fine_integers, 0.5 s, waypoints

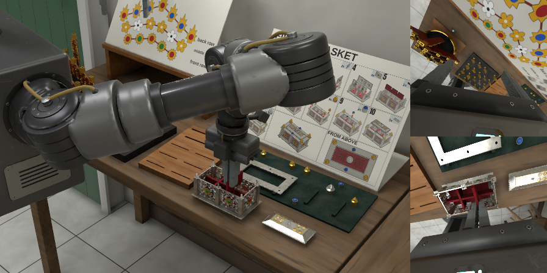R 433 -258 80, 0 0 -100, 22 -97 0, 4. L 535 318 288, 0 0 -100, 64 -77 0, 110. Base. Camera -223 -975 788, 54 66 -52, 78 -63 1
43338,-25802,8013,31189,3531,47,390,53544,31818,28751,29504,10681,5,11000,0,0,0

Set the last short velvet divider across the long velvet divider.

43377,-25717,6804,31183,3626,40,0,53559,31832,28771,29549,10564,-37,11000,31,0,-1
